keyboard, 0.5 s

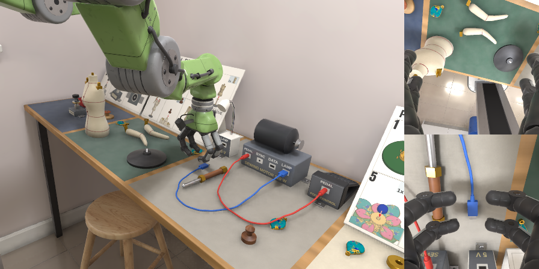R 15 390 766, 0 100 0, -72 0 69, 31, tips 19 -24 131, 18 23 131, -18 23 130, -18 -23 131. L -227 133 994, 0 100 0, 86 0 -51, 126, tips 18 74 147, 18 -74 147, -18 -74 147, -18 74 147. Base. Camera 434, 2 38 92, 100 -6 0

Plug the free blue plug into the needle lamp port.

R> a3 f41 w1 e7 x21 thumb 0 11 -3 index 0 -16 -6 middle 0 -16 -6 ring 0 16 -6
